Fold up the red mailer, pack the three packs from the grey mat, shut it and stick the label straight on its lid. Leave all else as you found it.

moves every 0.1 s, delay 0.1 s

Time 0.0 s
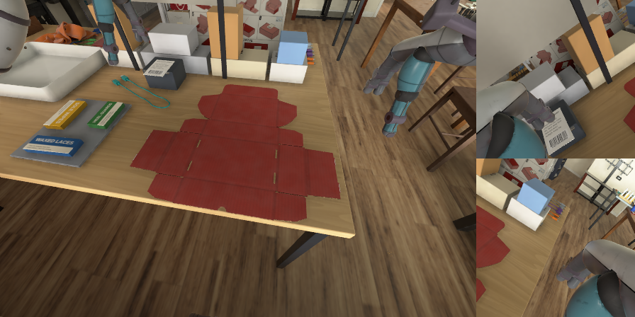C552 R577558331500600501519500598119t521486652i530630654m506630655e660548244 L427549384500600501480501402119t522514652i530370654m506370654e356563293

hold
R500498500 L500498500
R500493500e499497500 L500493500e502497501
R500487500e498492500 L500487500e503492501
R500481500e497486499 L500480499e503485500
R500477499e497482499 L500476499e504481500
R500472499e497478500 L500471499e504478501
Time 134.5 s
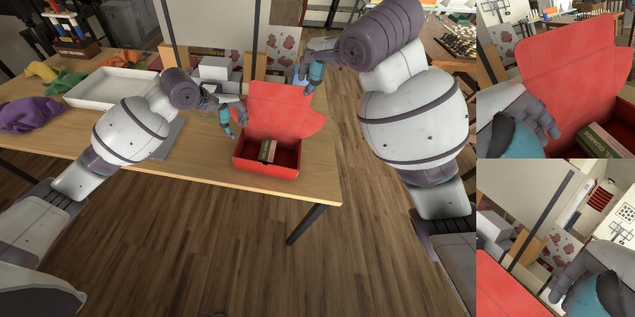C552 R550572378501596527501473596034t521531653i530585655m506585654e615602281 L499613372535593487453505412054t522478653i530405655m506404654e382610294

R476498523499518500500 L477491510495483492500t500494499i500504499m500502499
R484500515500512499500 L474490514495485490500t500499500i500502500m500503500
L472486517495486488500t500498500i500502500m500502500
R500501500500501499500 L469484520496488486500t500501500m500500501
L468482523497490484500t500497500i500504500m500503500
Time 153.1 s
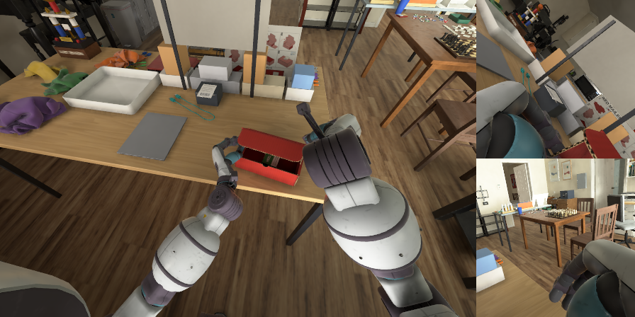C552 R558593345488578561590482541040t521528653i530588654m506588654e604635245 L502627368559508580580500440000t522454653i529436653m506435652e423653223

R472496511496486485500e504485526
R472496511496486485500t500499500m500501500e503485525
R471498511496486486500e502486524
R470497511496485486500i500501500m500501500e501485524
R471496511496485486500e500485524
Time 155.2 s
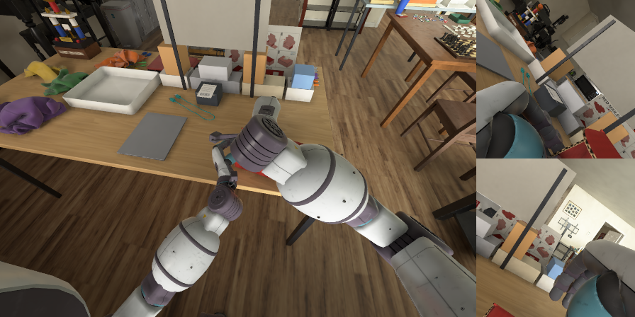C552 R522599357515588544529453583045t521525653i530591654m506591654e601618276 L501627368559509580580500440000t522454653i529435653m507435652e422653223

R502510501e501501498 L494499489
L489498478500501500500
L484497475500505501500t500499500m500499500
L482496481499510502500t500500499i500499500m500498500e448484495
L482496493499515503500t500504499i500494500m500495500e431477515
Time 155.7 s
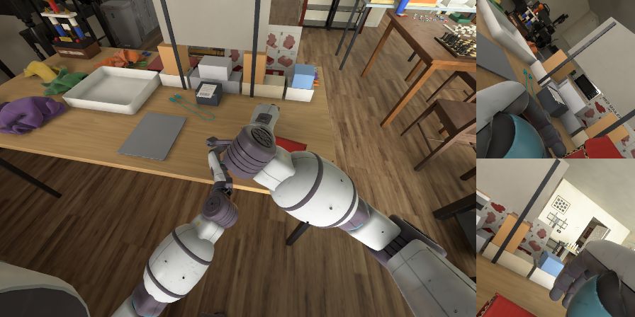C552 R522603357518587545534452581045t521525653i530591654m506591654e600620275 L498627361561509578579500438002t522456654i530434653m507434652e417651217

L484497502499519503500t500501500i500496501m500497501
R500502502 L487498508498521504500t500503500i500493501m500494502
L488496508498521504500i500495501m499494502
Rt501500499 L488496509498521504500t500506500i500492500m499492501e431451544
L488497508498521504500t500502500i500498500m500497500e436446545
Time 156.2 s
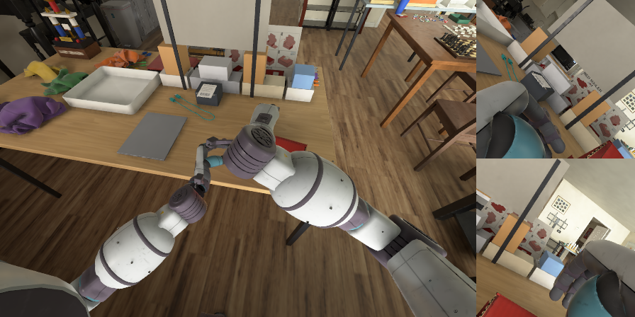C552 R522603357519588545534452581045t521525653i530591654m506591654e600620275 L492625360581515556557502418012t522459653i530426654m506426654e383636229

L488496509498521504500t500504500i500496500m500496500e442442546
L488497509498520504500t500502500e449440545
L488497510498520504500t500505500i500494500m500494500e456438545
Rt501500501 L488497510498520504500t500502500i500498500m500498500e463437545
L489497509499520504500t500505500i500496500m500496500
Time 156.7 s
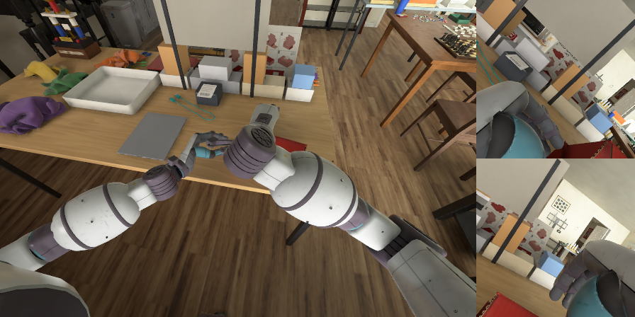C552 R522603357519587545534452581045t521526652i530591654m506591654e600620275 L488624363594522525525503403024t521464653i530420654m506419654e356610250

Rt501499501 L490497508499519504500t500501500i500499500m500500501
L491497508498517504500t500504500i500496500m500497500
L491497508498514503500m500497500
L492498507499513503500
L494499504499511502500m500499500
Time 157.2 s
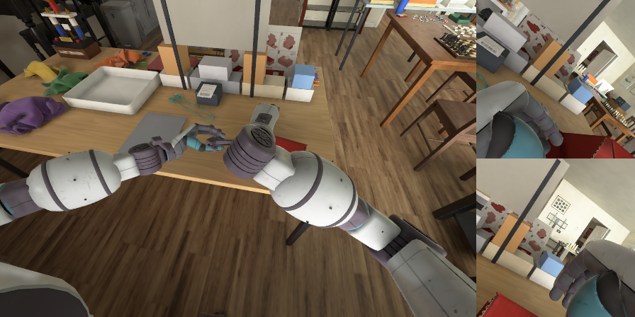C552 R522603357519587545534452581045t521526653i530591654m506591654e600620275 L483623365596527496496501400034t521469653i530415654m506415654e346584269

L496498503
hold
L500500500
hold
hold
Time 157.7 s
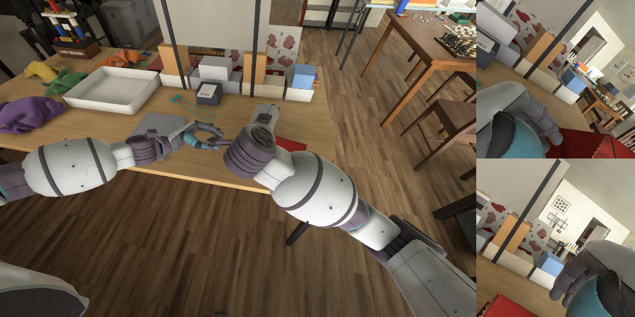C552 R522603357519587545534452581045t522525653i530591654m506591654e600620275 L482622366595529487486500401035t521470653i530414654m506414654e345577274

hold
L499500500
L499499500
hold
Rt500499500
hold
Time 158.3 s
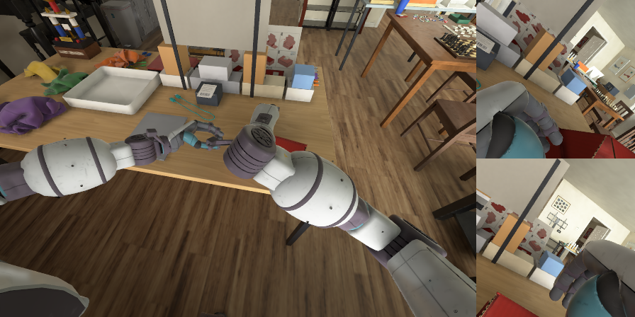C552 R522603357519588545534452581045t522525653i530591654m506591654e600620275 L481622366595529487486500401035t521470653i530414654m506414654e345577274

hold
L500499503501501503500t500502500i500498500m500499500
L500498506501501505500
L501496508501501507500
L501497507501500507500
L501496508501500507500
L500497508501500507500t500502500i500499500m500498500
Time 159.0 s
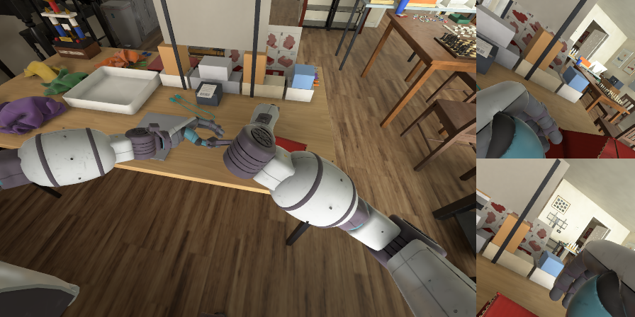C552 R522603357519587545534452581045t522525653i530591654m506591654e600620275 L482621368592536487485500401039t521471653i530412654m506413654e345569280

L500496509501501507500
Rt499500499 L500497507501501507500
L500497507501501506500
Rt499500500 L500498507501500506500
L501497508501501507500
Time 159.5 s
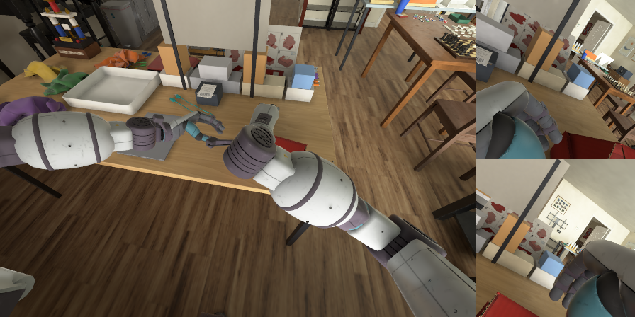C552 R522603357519587545534452581045t521525653i530591654m506591654e600620275 L482620372588546487485500401042t521473653i530411654m506411654e347556288

L501497508501501507500
L501497509502501507500t500501500i500499500m500499500
L502497509502502508500
L503495511503503509500i500499500
L503495513504504510500
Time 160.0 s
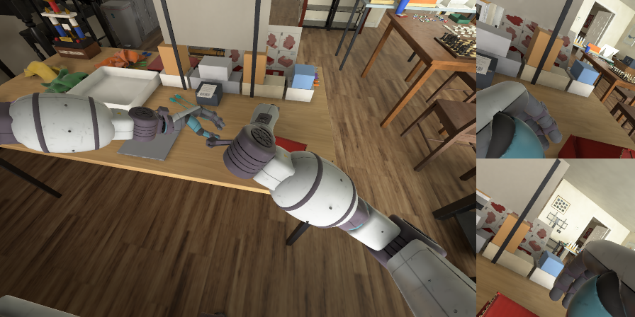C552 R522603357519587545534452581045t521525653i530591654m506591654e600620275 L482619376582556486483501401043t521474653i530411654m506410654e350542296

L505497514505506511500t500502500i500498500m500499500
L507496517507509512500
L509496519509512512500m500498500
L511497518510515511500i500499500e526478524
L512498516510516509500t501502500i500499500m500498500e523488521
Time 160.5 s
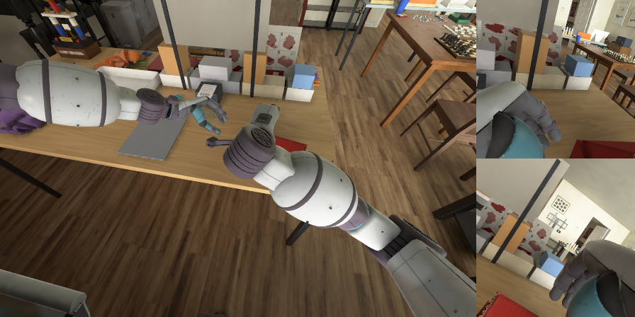C552 R522603357519587545534452581045t521525653i530591654m506591654e600620275 L484618383569571484470507405046t521475653i530409654m506409655e360526308

L512498515510517507500e520496518
L511501513510517505500i500499500m500499500e517504516
L512499513510517504500i500499500e514507513
L512501511510517504500t500501500i500498500m500499500e515511514
L512500511510517503500i500499500e513512512
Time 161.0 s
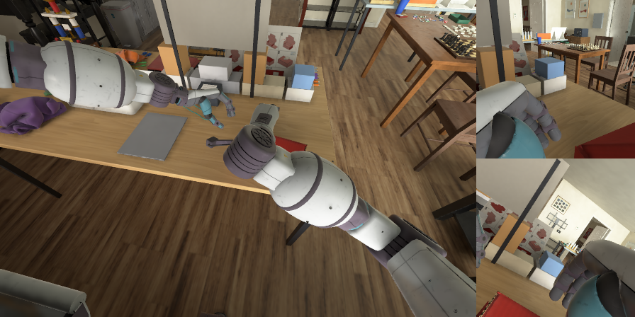C552 R522603357519588545534452581044t521526653i530591654m506591654e600620275 L489618390554582480443518420050t522477653i530407654m506407655e369525317

Rt501499500 L512501510510518503500t500502501i500499500m500499500
L511502510509518503500
L512499510509518502500t500501500i500499500m500499500
Rt500499501 L512501510509517502500
L512501509509517503500t500501500i500499500m500499500
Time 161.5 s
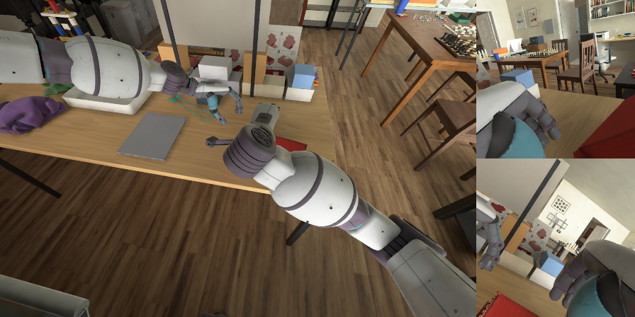C552 R522603357519587545534452581045t521525653i530591654m506591654e600619275 L495618395543588479421526445053t521479653i530406654m506406655e377529323

L512501510509518503500i500499500m500499500
L512501509510518503500i500498500m500499500
L513502509510518503500t500501500i500499500m500499500
L513501509509518503500t500501500i500499500m500499500
L515503508509518503500m500499500
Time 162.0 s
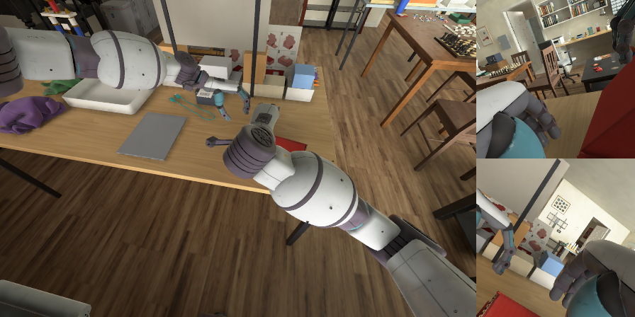C552 R522603357519588545534452581045t521525654i530591654m506591654e600619275 L500618400533593483407528476056t521480653i530404654m506404655e388533330

L515504508509517503500t500501500i500499500m500499500
Rt500500499 L517504507509517503500
L521507505509518503500t500501500i500499500m500499500
L527512502510518503500t500501500i500499500
L534517498508515503500
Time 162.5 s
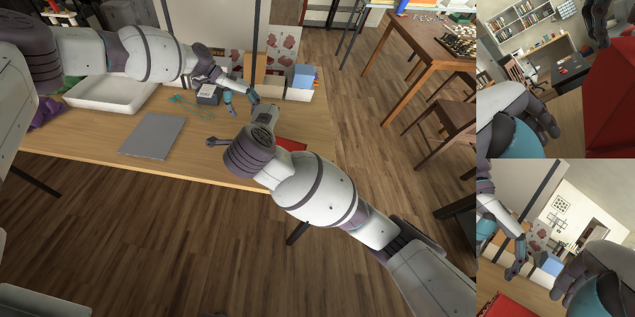C552 R522603357519587545534452581045t521525653i530591654m506591654e600620275 L508621404524597489404525510058t521481653i530403654m506403655e403536337

L541523491505509502500
L544528483502504501500
L542530479
R500503499502500499500 L531526479501500500500
R500510497506500497500 L515523480
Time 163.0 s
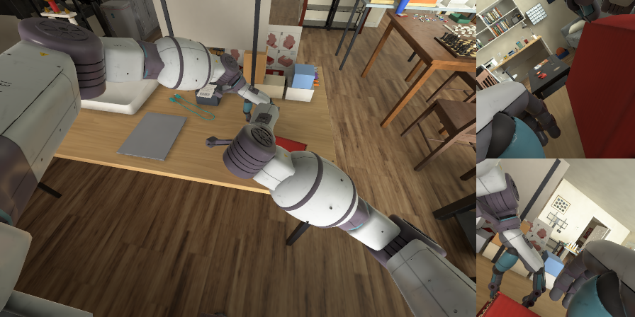C552 R522603357519588545534452581045t521525653i530591654m506591654e600619275 L527632399520598494406521527059t521482653i530402654m506402655e418542342

R499516496510499496500 L502515484e495502498
R499519497512499495500t500499501 L498506491
R499518498514499494500
R501518499515500493500t500499501e512503486
R500517500516500493500e511502488 L500502501
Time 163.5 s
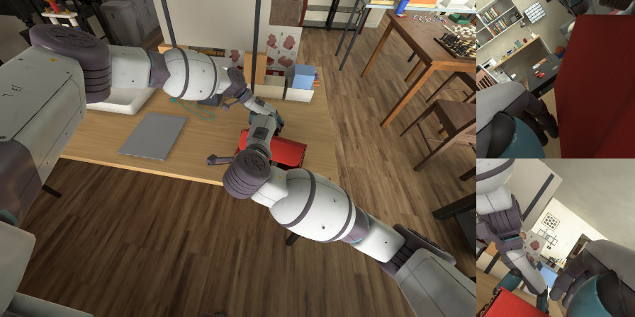C552 R522609357524578558530437572045t522526653i530591654m506591654e604622270 L531639393520598495406521527059t521482653i530402654m506402655e419544343

R500518501516500493500e510502488
R500517500513499494500e507503489 L500501500t501501500
R500511500 Lt502501500
R501504501503500499500
hold
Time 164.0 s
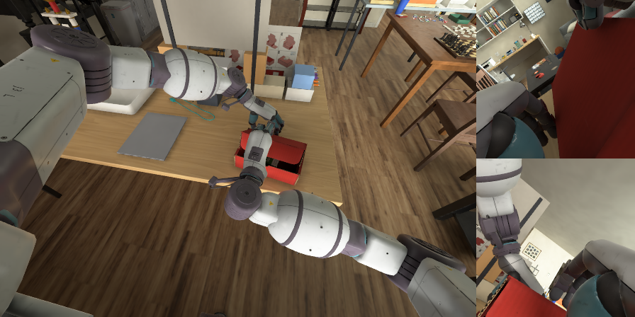C552 R522615356530561573523421557045t521525654i530591654m506591654e608623264 L531639393520598494406520527060t520482653i530402654m506402655e419544342

Rt500500499
R500502501
R500509499501500499500 Lt503500500
R499516497502499499500
R499521496500499500500
